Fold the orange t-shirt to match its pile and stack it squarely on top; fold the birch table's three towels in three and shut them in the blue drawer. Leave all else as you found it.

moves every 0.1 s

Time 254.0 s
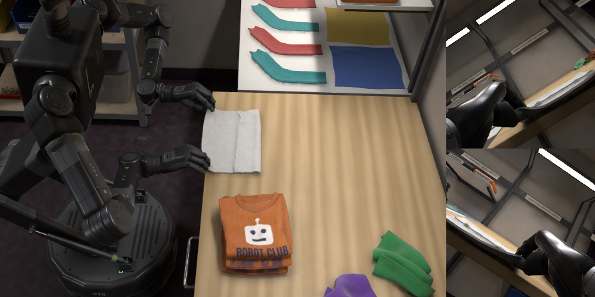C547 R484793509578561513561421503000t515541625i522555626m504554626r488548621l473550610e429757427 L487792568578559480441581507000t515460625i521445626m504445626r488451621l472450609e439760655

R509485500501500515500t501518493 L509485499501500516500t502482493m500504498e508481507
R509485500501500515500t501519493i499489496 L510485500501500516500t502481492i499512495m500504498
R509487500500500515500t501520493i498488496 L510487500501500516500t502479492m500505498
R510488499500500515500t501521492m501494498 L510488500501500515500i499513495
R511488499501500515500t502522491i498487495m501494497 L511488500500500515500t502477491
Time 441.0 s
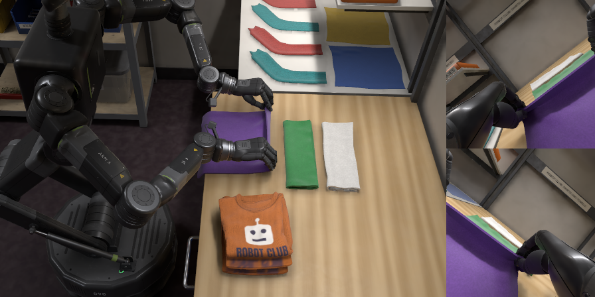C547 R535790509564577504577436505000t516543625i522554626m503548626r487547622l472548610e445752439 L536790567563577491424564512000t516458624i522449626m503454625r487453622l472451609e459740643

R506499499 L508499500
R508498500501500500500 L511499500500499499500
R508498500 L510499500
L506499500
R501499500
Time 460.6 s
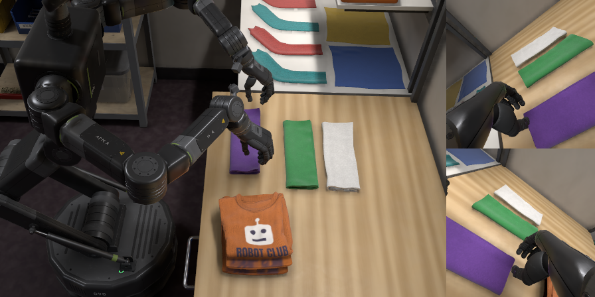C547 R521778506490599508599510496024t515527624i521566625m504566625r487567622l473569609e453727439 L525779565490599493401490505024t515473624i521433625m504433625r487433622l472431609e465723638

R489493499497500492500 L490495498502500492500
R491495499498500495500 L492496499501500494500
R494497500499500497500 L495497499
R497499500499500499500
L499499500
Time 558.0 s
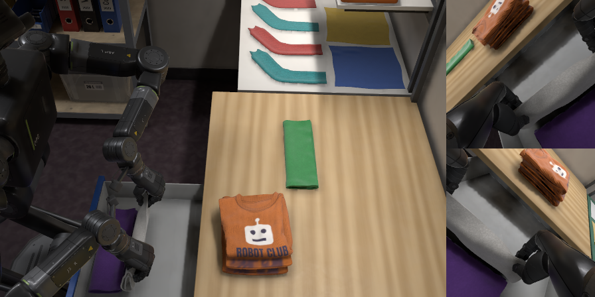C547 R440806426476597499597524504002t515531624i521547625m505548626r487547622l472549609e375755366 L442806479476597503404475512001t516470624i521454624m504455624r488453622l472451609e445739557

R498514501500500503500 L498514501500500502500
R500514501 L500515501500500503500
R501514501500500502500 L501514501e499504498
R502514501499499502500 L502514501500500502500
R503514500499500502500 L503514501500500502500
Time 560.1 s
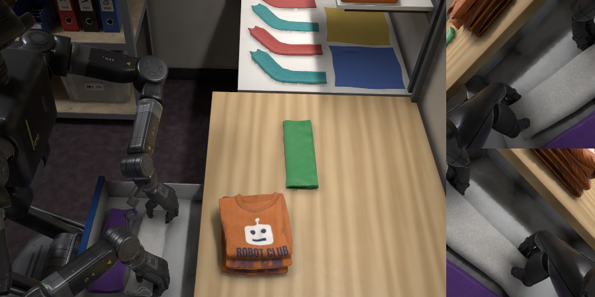C547 R446822426470595499595530504042t515518625i520576627m504575626r486577623l470579611e379764372 L449822478471596504405471512040t515482625i521426626m504426626r487423623l471420611e443747556

R503499500500500498500t500491499i501508498m501511498r502507498l502507498 L503500501500500499500t500509499i501482496m501484497r501493499l502494498
R503499500t500499500i500501500m500504500 L503500501i501487497m500487498l501497499
R502499501500500499500t500502500 L503500501500500498500t500499500
R502498501500500499500 L503500501i500496500m500495501
R503498501t500501500 L502500501500500499500i500499501m499499501
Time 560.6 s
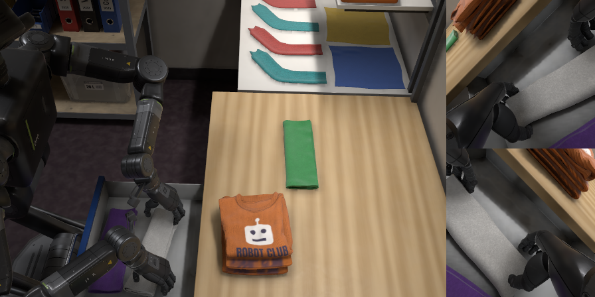C547 R448822426472596499596528505059t515510624i521583626m504584625r488584621l472586609e379764372 L450822478473596504404473513066t515490624i522409622m505410623r488416622l472414609e443746556

R503498500500500499500 L503499501499500499500i500502502m499501502
R503499501500500498500 L503500501i500503502m499502502
R502499501 L503500501500500499500i500504502m500503502
R502499501 L503500501500500499500i500503501m500503501
R503498500500500499500 L503500501500500499500i499503501m500502501
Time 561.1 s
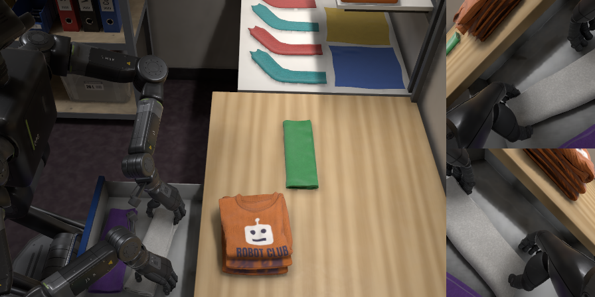C547 R450822426474597499597526505058t515510624i521583626m504583625r488584621l472586609e380764372 L452822478475597503404475513060t515490624i521414625m504414625r488416622l472414609e443746556

R503498500500500498500 L503500501500500499500m499502501
R503498500 L503499501500500499500i500501501
R502499501 L503499501500499499500
R502499501500500499500 L503499501500499499500m500500499
R501499501 L501499501500500499500i500500499
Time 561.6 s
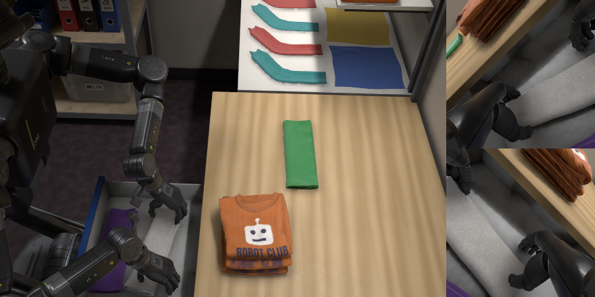C547 R451822426476597499597524505058t515510624i521583626m504583625r488584621l472586609e380764372 L454822478477597503403477512057t515490624i521417626m504417626r488416622l472414609e443746556

hold
Li500499499
Lm500499500
hold
Li500499500
L498499501
L496499501e500497499
L493499501e500498499
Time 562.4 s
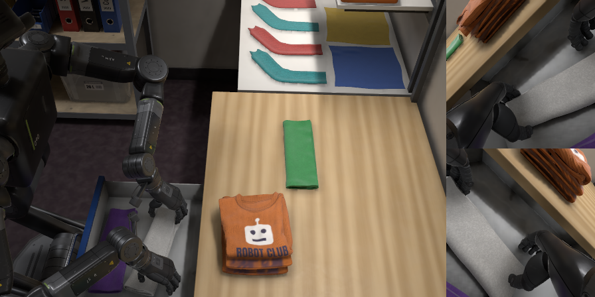C547 R452822425477597499597523505058t515510624i521583626m504583625r488584621l472586609e380764372 L453822478478597503403477513058t515490625i521416625m504416625r488416622l472414609e443746556

L492499501500500501500e500499500
L491500502e500502501
L491499502500500501500e500501501
L490499502500500501500i500501500m500501500
L490499502
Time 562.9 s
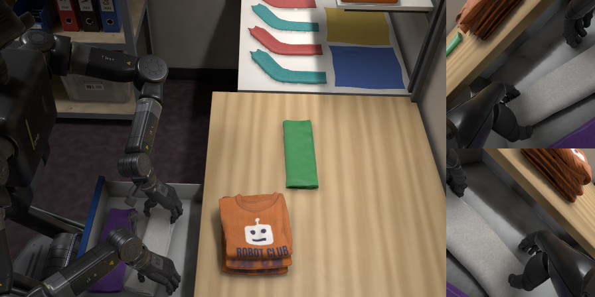C547 R452822426477597499597523505058t515510624i521583626m504583625r488584621l472586609e380764372 L449822479476597503404476513058t515490625i521416625m504416625r488416622l472414609e443746557

L490499502500500501500m501501500
L491499502500500502500
L491499501
L490500501
L490500501500500501500i500500501
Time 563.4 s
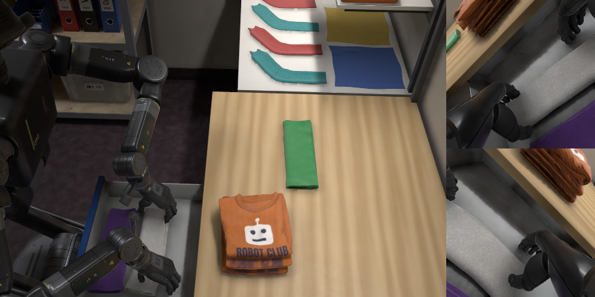C547 R452822426477597499597523505058t515510624i521583626m504583625r488584621l472586609e380764372 L445822479474597503404474512058t515490625i521417625m505417625r488416622l472414609e442747557

L491499502m499499501
L492499502500500501500
L493499502
L494500502500500501500
L496500501i500501499m500500499
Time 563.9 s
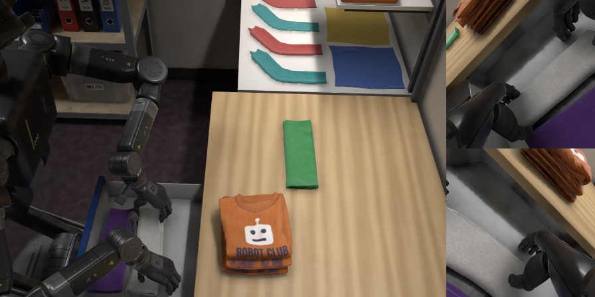C547 R452822426477597499597523505058t515510624i521583626m504583625r488584621l472586609e380764372 L441822480473596503405473512058t515490625i521416626m504416626r488416622l472414609e442748557

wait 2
L499499501
hold
R500498501
R500496501 L500496501
R499492501 L501493501i500499500
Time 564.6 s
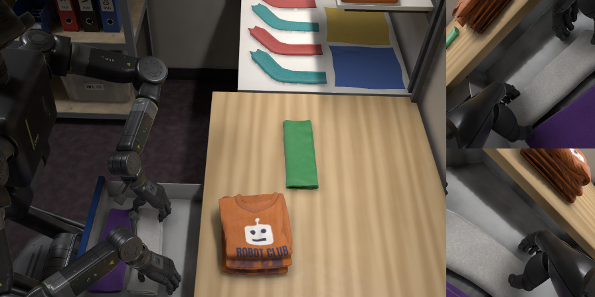C547 R452821426477597499597523505058t515510624i521583626m504583625r488584621l472586609e380764372 L441821480473596503405473512058t515490625i521417625m504417625r488416622l472414609e442748557

R499488500 L502489500e503491500
R499485500 L502486500
R499483501 L503483500
R499481501 L504481501
R498480501500500499500 L505480501500500499500
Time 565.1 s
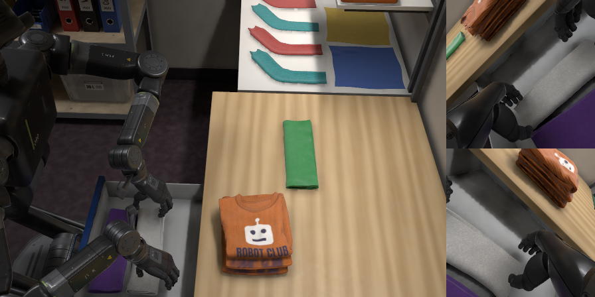C547 R451814425477597499597523505058t515510624i521583626m504583625r488584621l472586609e380762371 L442813479473596503405473512058t515490625i521416625m504416625r488416622l472414609e443743558

R498480501 L505481502500500498500
R497481501500500498500 L506482503499500497500
R497481501e500490494 L506482504499500497500
R497481501500500498500 L507482505499500496500
R497482501500500498500 L507483505500501496500
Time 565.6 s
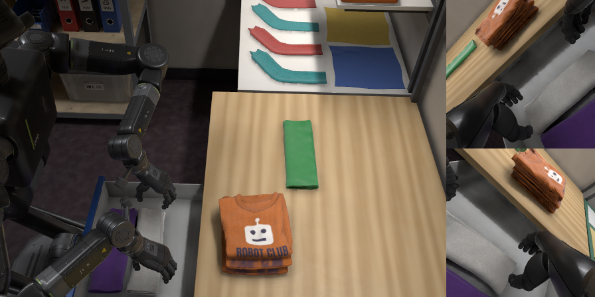C547 R450805426480598499598520505058t515510624i521583626m504583625r488584621l472586609e380758368 L446805481478598502403478513058t515490625i521416625m504416625r488416622l472414609e444738560

R497484501500500498500 L507484506500500496500e502487505
R498485501500500498500 L507485507500500497500e502487506
R498488501 L505489506499500498500
R498491502500500499500 L504492505
L502495503500500499500
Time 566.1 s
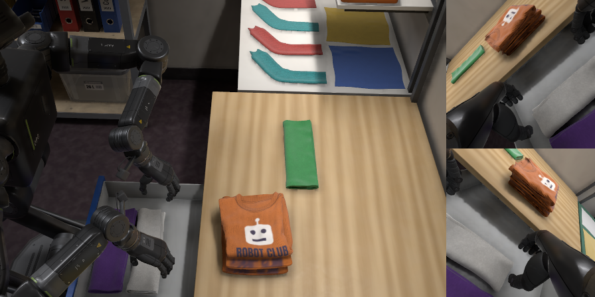C547 R450799426483598499598517504058t515510624i521583626m504583625r488584621l472586609e380755367 L449799483482598502403482513058t515490625i521416625m504416625r488416622l472414609e445734563

hold
hold
hold
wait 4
R501497508t500505500i500495500m500495500r500495500l500494500 L500497507t500495500i500505500m500505500r500505500l500505500
R502496515 L501495514
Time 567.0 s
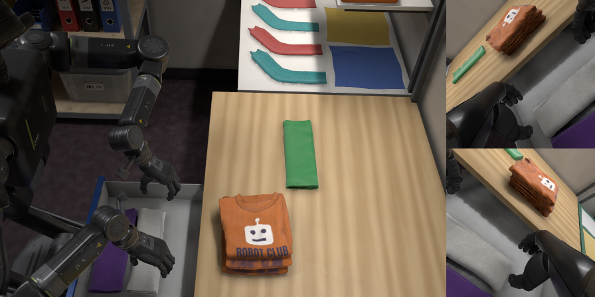C547 R450799426483598499598517504056t515511624i521582626m504582625r488583621l472584609e381756368 L450799484483598503402482513056t515489625i521417625m504417625r488417622l472416609e445733564

R503494525t500505500m500495500r500495500l500494500 L504493523i500505500m500505500r500505500l500505500
R505492531t500504500i500496500m500496500r500496500l500497500 L505492529t500496500i500505500m500505500r500504500l500504500
R505492537t500504500m500499500 L506490535i500502500m500501500e491490536
R506492539t501518497i500490498m500495499 L506490539t501482497i500509499m500504499e488488539
R506492542500500501500t500502500i500498500m500499500 L507490541t500499500i500501500m500500501e485488542
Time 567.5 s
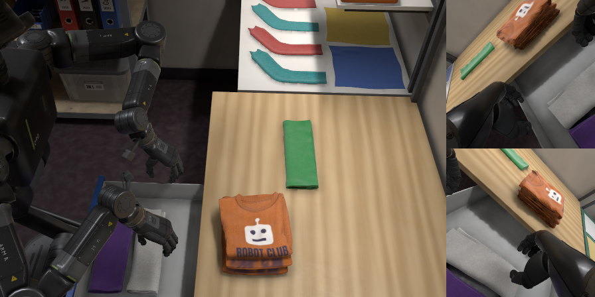C547 R452796442483598499598517504039t516521624i521574625m504576625r488576621l472578609e393764378 L452795499483598502402483513040t515480624i521425625m504424625r488424622l472422609e441729579

R506493542t499497500i500501500 L507491540t501487497i500508499m500505499e483489540
R505495542t499492501 L507492540t499507501i500497501m500500501e481490538
R505496542 L507493540e478492539
R505498541 L507494540e476493537
R505498541500500501500 L508494540m500499500e474492535
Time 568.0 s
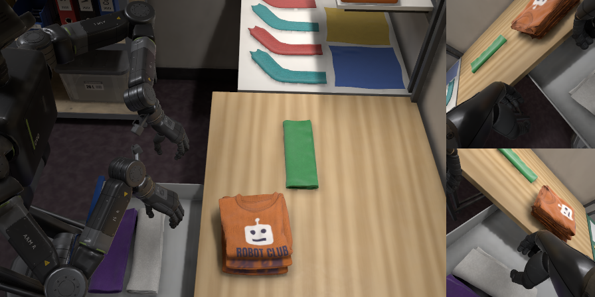C547 R456794463482598499598518504042t515519624i521575625m504576625r488576621l472578609e408771395 L456792519483598502402483513040t515480624i521425626m504425626r488424622l472422609e431725599

R504499542 L508495540e473493532
R505499542 L508494540e471494531
R504500542 L508495541e470494529
R504499541 L509495541
R504499541500500500500 L509496540
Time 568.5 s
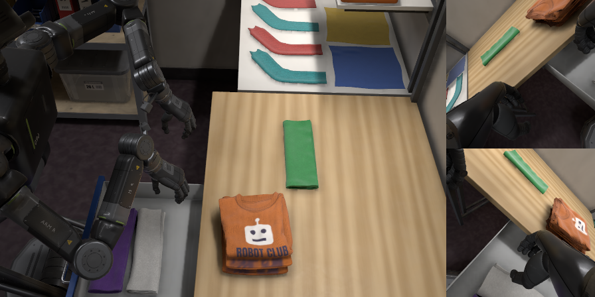C547 R458794484480598499598520504042t515519624i521575625m504576625r488576621l472578609e418773415 L461790539482598502402482513041t515481624i521425626m504425625r488424622l472422609e416722614

R504500541e518491533 L509496540
R504500541e522482529 L509496540
R504499540e523477526 L509497539
R504500537e522476525 L509497537
R503500533e516481524 L508498532
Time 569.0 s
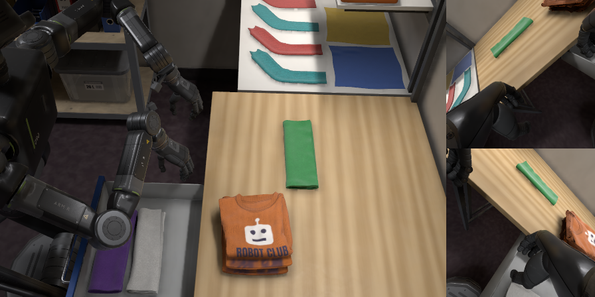C547 R460795505480598499598520504042t515519624i521575625m504576625r488576621l472578609e428765430 L466789560482598502402482513041t515481624i521425626m504425625r488424622l472422609e402721623

R502500525e509489522 L506498525
R501499518 L505498518
R501499509 L502498510
hold
R499499499
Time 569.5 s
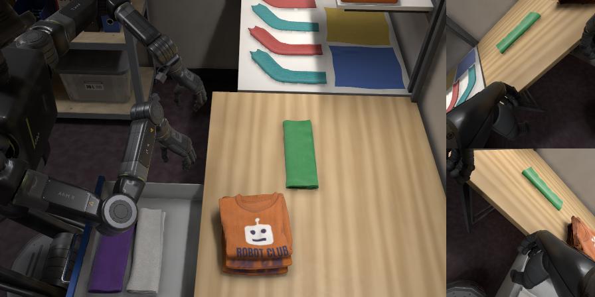C547 R461795513480598499598520504042t515519624i521575625m504576625r488576621l472578609e431762437 L468788568482598502402482513041t515481624i521425626m504425625r488424622l472422609e398720625

hold
hold
R499499499500500501500
hold
R499499500500500500500 L499499497
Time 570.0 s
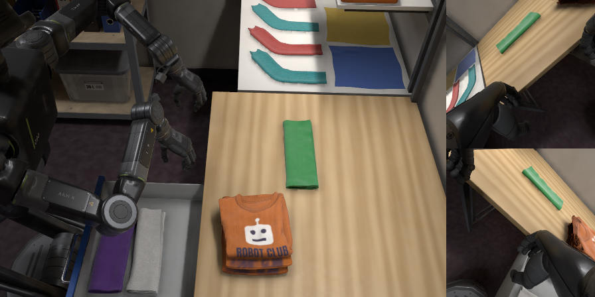C547 R461795513479598499598521504042t515519624i521575625m504576625r488576621l472578609e431762437 L468788568483598502402482513041t515481624i521425626m504425625r488424622l472422609e398720625

hold
hold
hold
R499498491 L499498496
R498496482500499500500e502494481 L498498492
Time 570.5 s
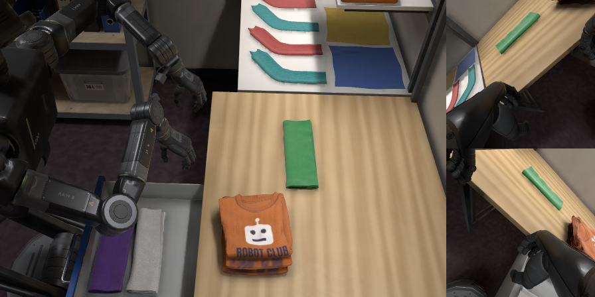C547 R461795513480598499598520504042t515519624i521575625m504576625r488576621l472578609e431762436 L468788567482598502402482513041t515481624i521425626m504425625r488424622l472422609e398721625

R497495470500498499500e503489468 L497498486
R496494462501497499500e500490460 L496498481
R495494455501497500500e494495455 L495498478
R495493451500497500500 L494498476
R494493449500497499500 L494498475
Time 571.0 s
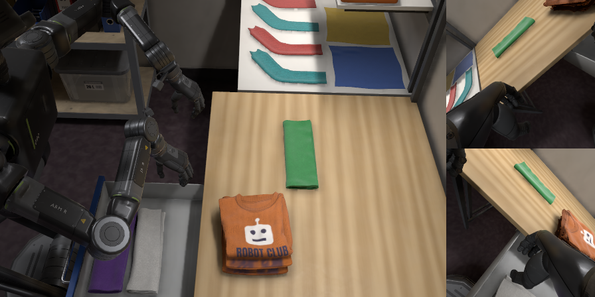C547 R460792493481598499598519509042t515519624i521575625m504576625r488576621l472578609e429758416 L467788558483598502402482513041t515481624i521425626m504425625r488424622l472422609e404721622

R494494449500497499500 L494498474
R495495449500496500500 L495498473
R496496449500496500500 L495498473e519497488
R496497448500496500500 L494499472500500499500
R496498449500496499500 L494498471
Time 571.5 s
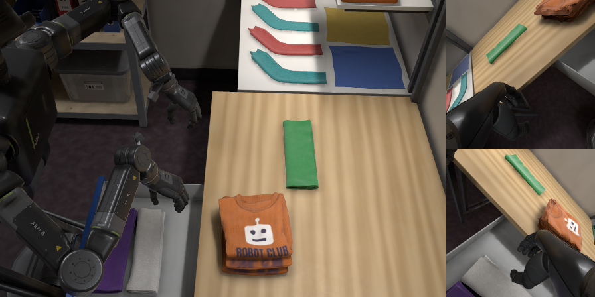C547 R458791468482598498597518515042t515519624i521575625m504576625r488576621l472578609e417755391 L464788545483599502402483513041t515481624i521425626m504425625r488424622l472422609e413720617

R496499448500495499500 L493499470
R496500448500494500500 L493499469
R497499449500493500500 L493499468
R497499449500492500500 L493499467
R497500449500492500500 L493499468e523500476
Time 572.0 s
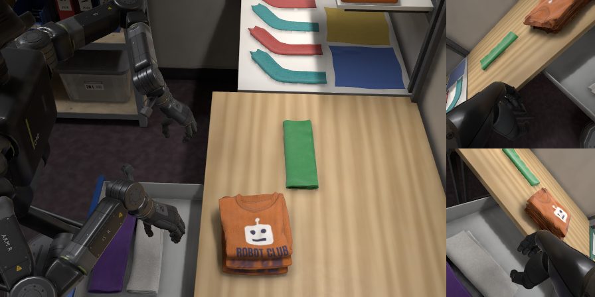C547 R457791442484599496595517526042t515519624i521575625m504576625r488576621l472578609e398747371 L461788529483599502402483513041t515481624i521425626m504425625r488424622l472422609e424722607

R497500449500493500500 L493499468e523499473
R497500450500493500500 L493498467
R497500450500493500500 L493499467
R497501449500493500500 L493499467
R497500450500493500500 L493499469
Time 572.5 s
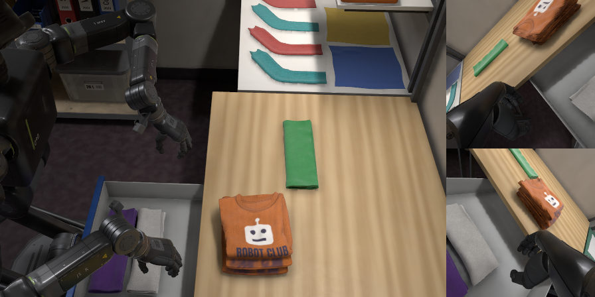C547 R456791416484599494591517538042t515519624i521575625m504576625r488576621l472578609e380736360 L458788512483599502402483513041t515481624i521425626m504425625r488424622l472422609e435723593

R496501450500493500500 L493500470
R497502450500493500500 L493501470e515501470
R497503450500493500500 L493502471e513502470
R498503450499492499500 L494503472e512503470
R498504450499492499500 L494505472e510506471
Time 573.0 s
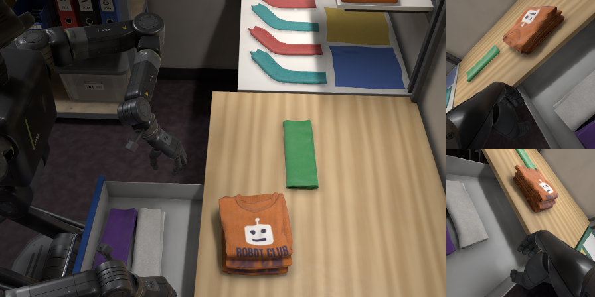C547 R454793390485599492585517549042t515519624i521575625m504576625r488576621l472578609e369728357 L455789497483599503402483513041t515481624i521425626m504425625r488424622l472422609e442724578

R497505451499493500500 L494506472e509506470
R498505454500494500500 L494506474499500500500e507506472
R498505459500494500500 L494507478
R498504468499495500500 L495505483
R498502478499496500500 L496502488
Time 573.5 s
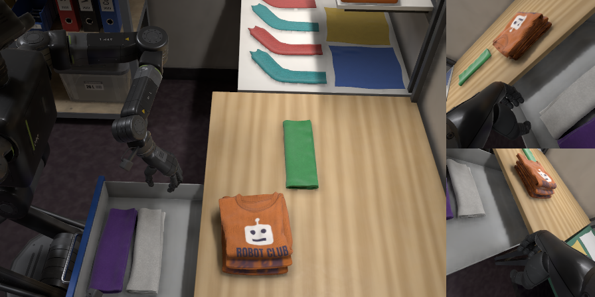C547 R454796368486599490579517558042t515519624i521575625m504576625r488576621l472578609e368727357 L452792484483599502402483513041t515481624i521425626m504425625r488424622l472422609e446727565

R499501488 L498501495
L499500499
hold
hold
hold
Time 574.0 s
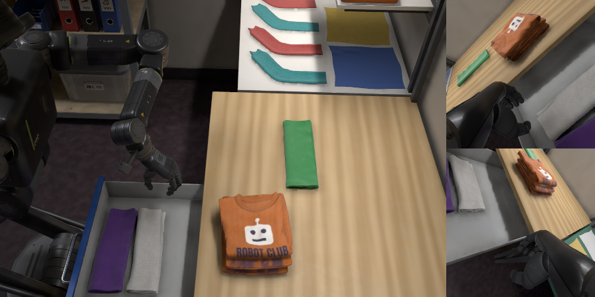C547 R454797365486599490578517560042t515519624i521575625m504576625r488576621l472578609e368728357 L452793483483599502402483513041t515481624i521425626m504425625r488424622l472422609e446728563

hold
L500499502
hold
hold
hold
R499498507500501500500
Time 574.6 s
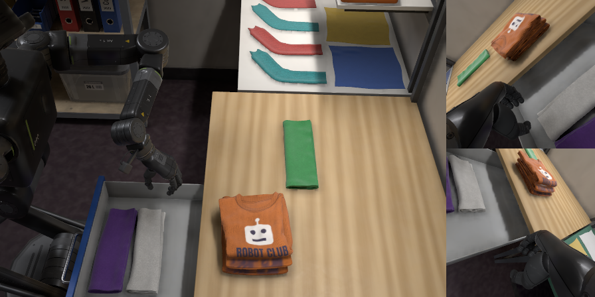C547 R454797365486598490578517560042t515519624i521575625m504576625r488576621l472578609e368728357 L452793483483599502402483513041t515481624i521425626m504425625r488424622l472422609e446728564

R498498514500503500500 L499499501500500501500
R498498522499506501500 L499500500
R498498527499508501500 L499501499500500501500
R499498532499509501500 L499502498500500502500
R498499535499510501500 L500503498501500502500
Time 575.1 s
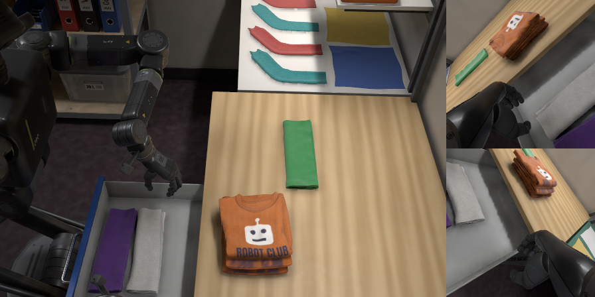C547 R453797377483598490585519549042t515519624i521575625m504576625r488576621l472578609e367727357 L452793482481598502403481513041t515481624i521425626m504425625r488424622l472422609e446729563

R499499537499511502500 L500505498501500502500
R499499537499511502500 L499506498
R499498536499511502500 L499506498500500502500
R498499537500511501500 L499506497500500502500
R498501538500510502500 L499506497500500502500
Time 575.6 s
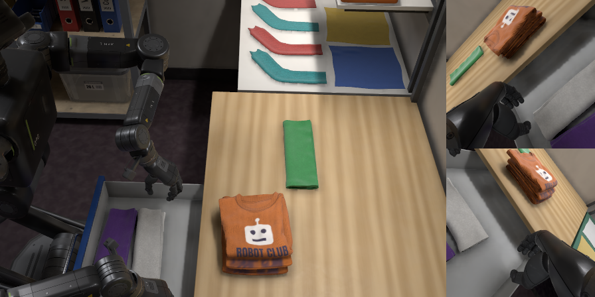C547 R452797395479597492592522532042t515519624i521575625m504576625r488576621l472578609e370730358 L452797481477597503403477513041t515481624i521425626m504425625r488424622l472422609e446731561

R498504540500510503500 L499507497500500502500
R498506542499509503500e521515506 L499509496500500503500
R498509542499509502500e522517508 L499510496500500503500
R499512541499509502500 L499512496500500502500
R498515538500509503500 L498513496500500502500
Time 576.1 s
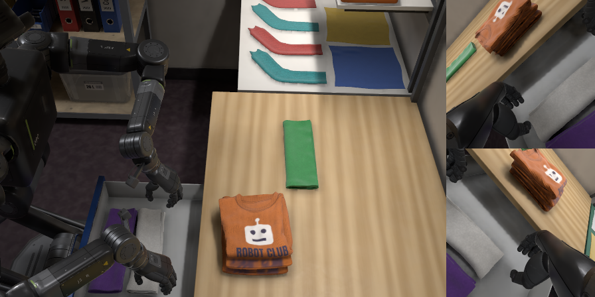C547 R452802416473596495595527517042t515519624i521575625m504576625r488576621l472578609e381739361 L452802478473596504405473513041t515481624i521425626m504425625r488424622l472422609e446734559

R498517532500509503500 L498515496500500503500
R498519526499509503500 L498516498500500503500
R498522517499507503500 L499520499501500503500e499509494
R498525510500505503500 L498525500501500503500e498511494
R497528504500503503500 L498527500500500502500e497514495
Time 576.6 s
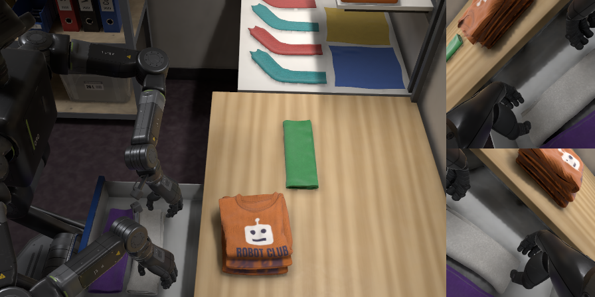C547 R451813425468595499594533505042t515519624i521575625m504576625r488576621l472578609e389749367 L451813477468594505406467512041t515481624i521425626m504425625r488424622l472422609e445739556

R497528502500501502500 L498528501500500502500e496516497
R498523502 L498523501e496514497
R498516501 L499516501e497509498
R499507501 L499508501
hold
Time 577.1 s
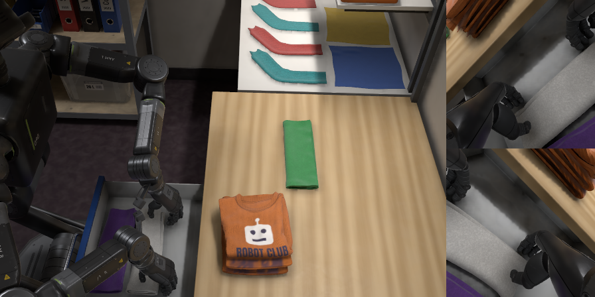C547 R450822426466594499594534504042t515519624i521575625m504576625r488576621l472578609e389753369 L451822477466594505407466512041t515481624i521425626m504425625r488424622l472422609e443745554

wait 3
R498499501 L498499501
R497499501 L497499501
R495499501 L496499501
R494499501 L495499501
R493499501 L494499501
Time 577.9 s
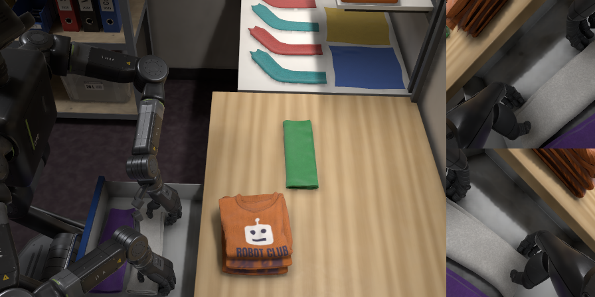C547 R449822426466594499594534504042t515519624i521575625m504576625r488576621l472578609e388753369 L449822477466594505407466512041t515481624i521425626m504425625r488424622l472422609e443745555

R492498501 L493499501
R492498501 L494499501
R494499501 L494499501
R495499501 L495499501
R496499501
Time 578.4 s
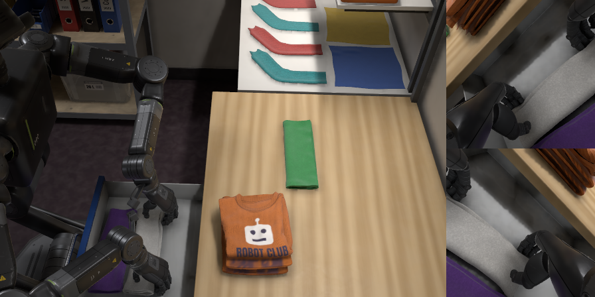C547 R446822426466594499594534504042t515519624i521575625m504576625r488576621l472578609e386752368 L447822477466594505407466512041t515481624i521425626m504425625r488424622l472422609e443746555

L498499501
hold
hold
hold
R500494501t500503500i500499500m500499500r500495500l500495500 L502495501t500497500i500502500m500501500r500506500l500505500
R502488501t501512498i500495499m500497499r500494500l500494500 L503490501t501492499i500505499m500502499r500507500l500507500
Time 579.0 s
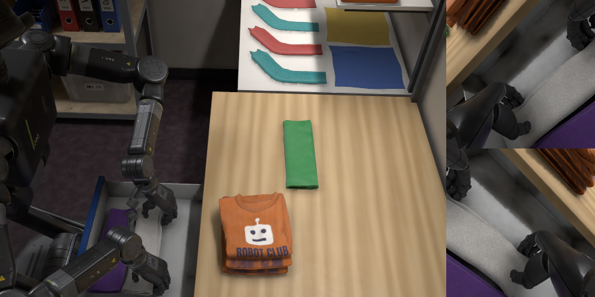C547 R445822426466594499594534504041t515519624i521575625m504575625r488575621l472577609e386752368 L447822477466594505407466512040t515481624i521425626m504425625r488425622l472424609e443745555

R503481501t500504500i500498500m500499500r500497500l500496500 L504482501t500497500i500503500m500501500r500504500l500503500
R503477501t501511498i500494499m500496499r500497500l500497500 L503477501t500502500i500499500m500501500r500498500l500497500
R503473501t500494501i500501500m500500501r500503500l500503500 L503472502i500498500r500496500e505483504
R503471502500500499500 L503470504500500498500e505481505
R505469505500500497500i500503501m500501500 L504469507499500497500e504481509
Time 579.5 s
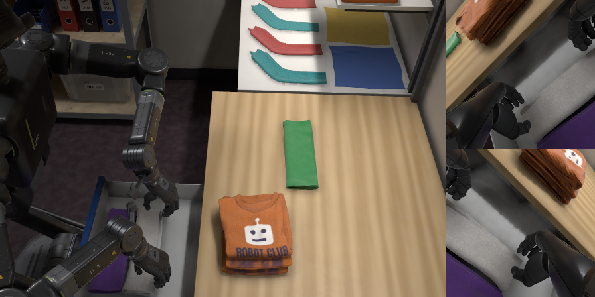C547 R447811426467594499594533504034t515523624i521572625m504573626r488573621l472575609e387749366 L449811478467594505406467512038t515480624i521427625m504426625r488426622l472424609e445739557

R506469509500500496500 L506469511499500496500e502481512
R507470513499500495500 L508470514499500495500
R508471515499500495500 L509471516499500495500
R509473517500500495500 L509474518499499495500
R511474517500500495500 L510474518499500495500
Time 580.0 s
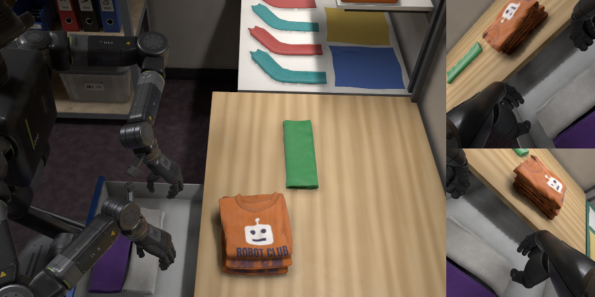C547 R452796432475597498597525504038t515520624i521573625m504573625r488574621l472576609e392747368 L453796485475597503404475512038t515480624i521427625m504426625r488426622l472424609e445730565

R511475517500500496500 L511475517500500496500
R511476517500500497500 L512476517500500497500
R512476518500500497500e521497510 L513477518500500497500
R512478518500500497500 L513478518500500497500
R513478519 L513478519500500497500e495484519
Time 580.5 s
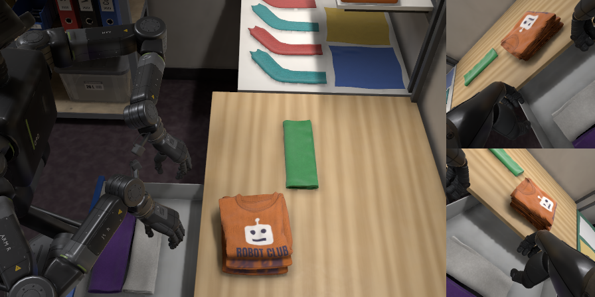C547 R458785440481598498598519504038t515520624i521573625m504573625r488574621l472576609e402747373 L460785493481598502403481512038t515480624i521427625m504426625r488426622l472424609e443723574

R514479520500500498500 L514478520499500497500e493484521
R515479521500500497500 L515479521
R515480522500500496500 L516480521500500498500
R514482521 L515482520500500497500
R513485519500500498500 L514485518
